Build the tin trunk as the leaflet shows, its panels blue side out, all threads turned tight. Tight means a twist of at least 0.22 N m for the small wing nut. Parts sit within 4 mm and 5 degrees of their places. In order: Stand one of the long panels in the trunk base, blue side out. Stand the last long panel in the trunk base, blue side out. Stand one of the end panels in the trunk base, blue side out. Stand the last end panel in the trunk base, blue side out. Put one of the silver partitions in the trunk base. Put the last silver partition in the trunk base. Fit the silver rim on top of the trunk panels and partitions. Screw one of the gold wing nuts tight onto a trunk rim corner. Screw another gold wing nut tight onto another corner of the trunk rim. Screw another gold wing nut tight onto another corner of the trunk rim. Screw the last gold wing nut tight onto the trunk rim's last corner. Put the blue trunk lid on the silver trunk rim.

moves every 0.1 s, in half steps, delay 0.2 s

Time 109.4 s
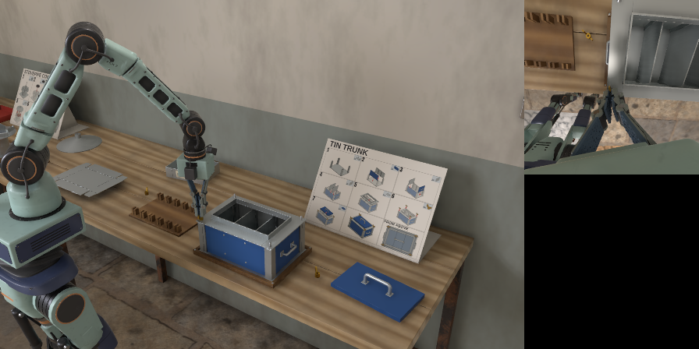C527 R446705590500600500589500455003e388573572

hold
hold
hold
R500484500498484500500
R498472502498464500500
R498478502500436500500
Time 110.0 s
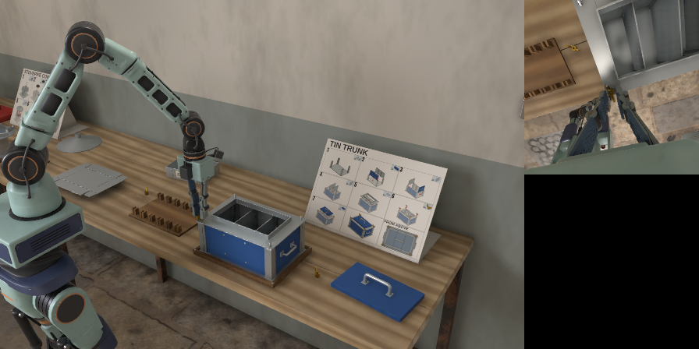C527 R446705589499600500580501440020e387572572

R500494500500410500500
R500500500500400500500e508502469
R500500500500400502500
R500500500500398502500
R500502502500398500500
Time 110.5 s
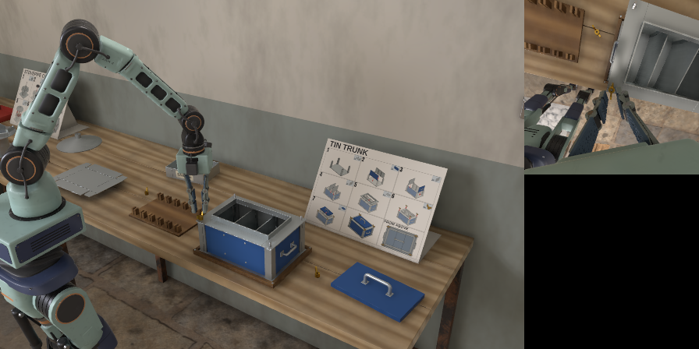C527 R446701590500600500599500510020e387571566

R500502500500400500500
R500500500500396502500
R500500500500398502500e512506466
R500500500500398500500
R500500500500398500500
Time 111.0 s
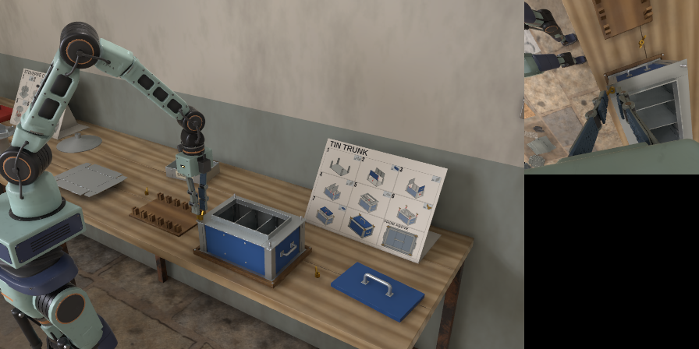C527 R446701590500600500547500589020e389572558

R500500502500398500500
R502500500500396500500e512510466
R500500500500396500500
R500500500500400500500
R500500500498398500500e511516464
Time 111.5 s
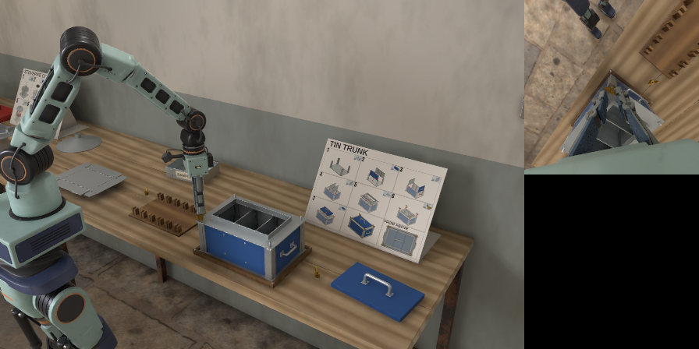C527 R446701589500600500452500588020e392575550

R500500500498398500500
R500500500500400500500
R500500502500400500500
R500500500500398500500e515522462
R500502500500396500500
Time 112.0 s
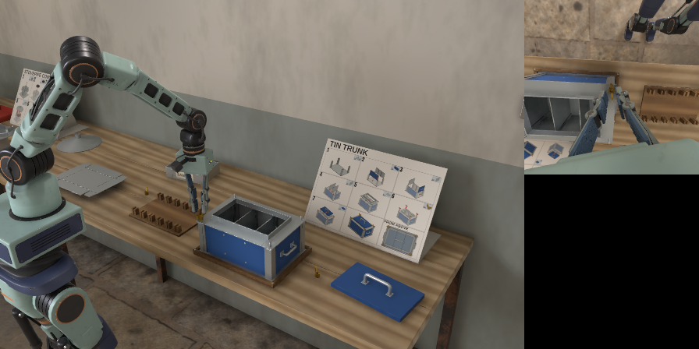C527 R446701589500600500401500510020e395579541

R500502500500396500500
R500500500500396500500e515528464
R500500500498398500500
R500500500500400500500e513532466
R500500502500400500500
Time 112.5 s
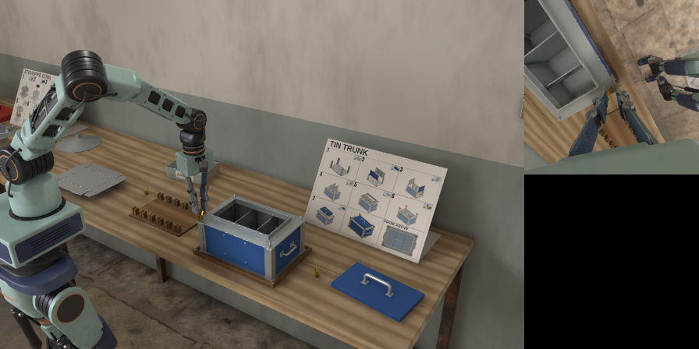C527 R446701589500600500437500422020e399586531

R500500500500400500500
R500500500500398500500e516536468
R500502500500398498500
R500504500500400498500
R500512500500426500500e514534482
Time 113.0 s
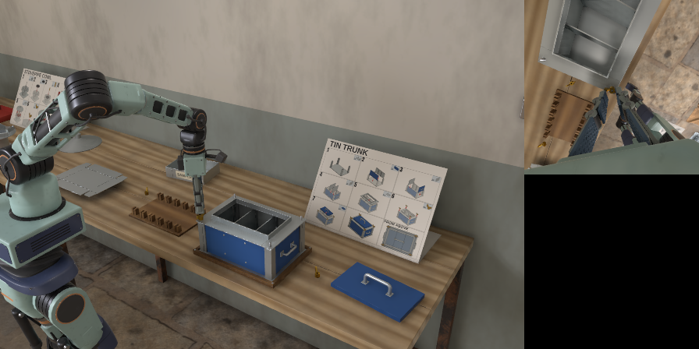C527 R446701590500600500529500404020e402595522

R500522500500454500500e514530488
R500520500500468500500e511520494
R500512500500476500500e508514497
R500504500500488500500
hold
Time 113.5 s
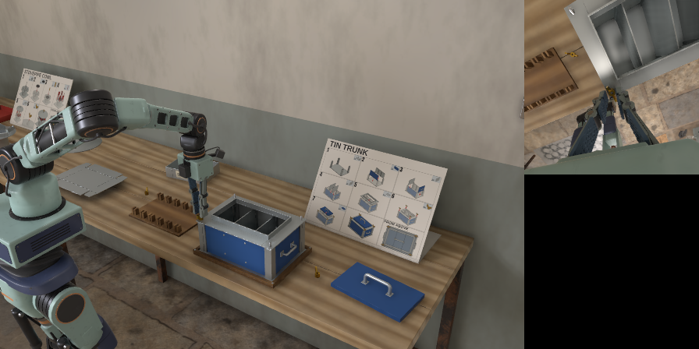C527 R446705589500600500575500434020e405602519

hold
R500500500500500500480
hold
hold
hold
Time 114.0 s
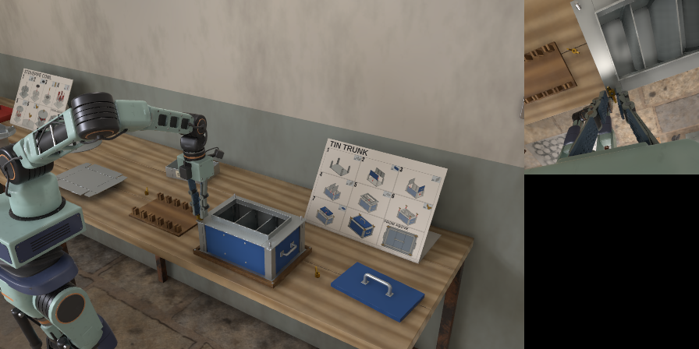C527 R446705589500600500577500437013e405602518

hold
hold
hold
hold
R500500500500546500500
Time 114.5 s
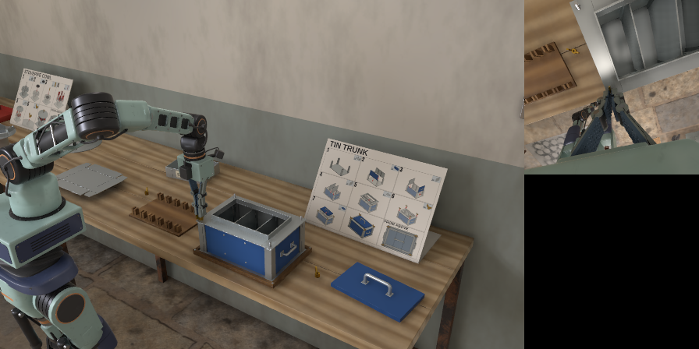C527 R446705589500600500577500436003e405602518

R500500500500592500500
R498500500500606500500e489466526
R498500500500608500500
R498500500500610500500
R498500502500610500500e488468532
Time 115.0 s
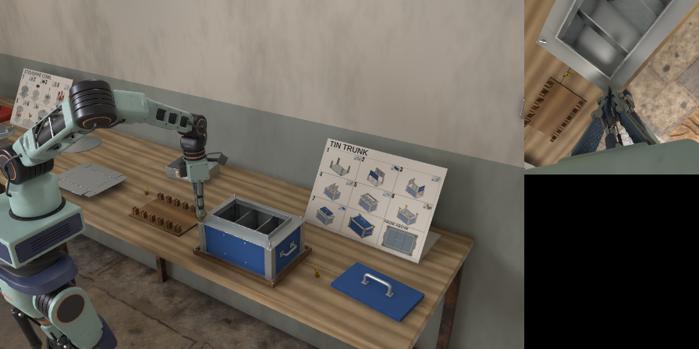C527 R446705589500600500513500401003e403595524

R498500502500610500500
R498500502502610500500
R498500502502608500500
R498500502500610502500e489474536
R498500502500610502500
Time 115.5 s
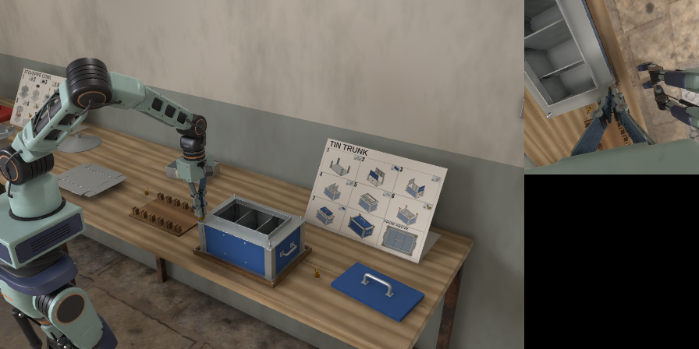C527 R446705589501600500421500439003e399585534

R498500502502610500500
R498500500502608500500
R500500500502610500500e490482532
R500500500502610500500
R500500500502610500500
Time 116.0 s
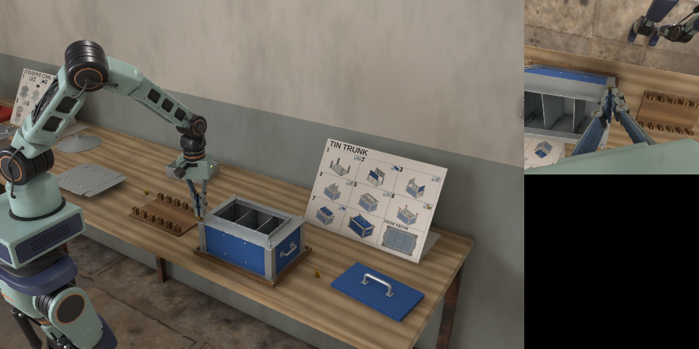C527 R446705589500600499407500538003e396579544

R500500500502610500500
R500500500500610498500e488486532
R500500500500610498500
R500500500502610498500
R500500498500608498500
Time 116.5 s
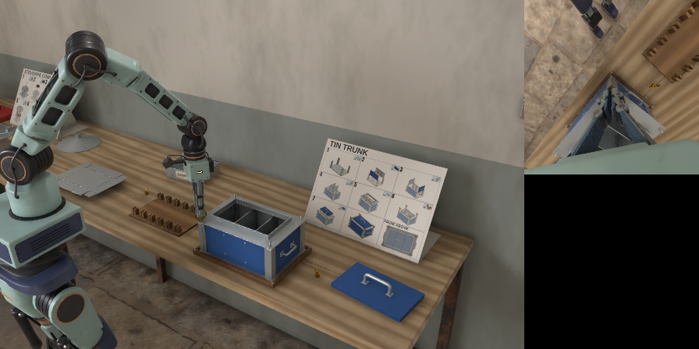C527 R446705590499600500486500599003e393576554

R500500498500606498500
R500500498500610498500
R500500498500610500500e490494530
R500500498498608500500
R498500498498608500500
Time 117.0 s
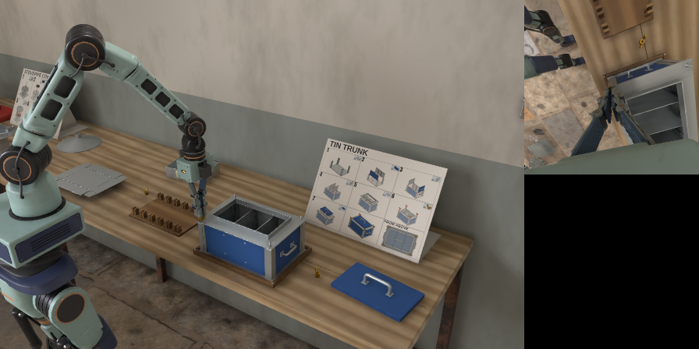C527 R446705590500600501579500561003e390573563

R497500496500608498500e492496527
R497500496500608498500
R497500496500610500500
R497500496500602502514
R497500496500564500500
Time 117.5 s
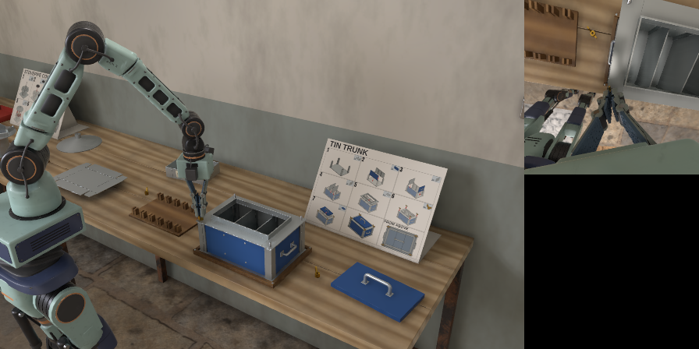C527 R446705590500600500593500464003e388572572

hold
R500500500498502500500
hold
hold
hold
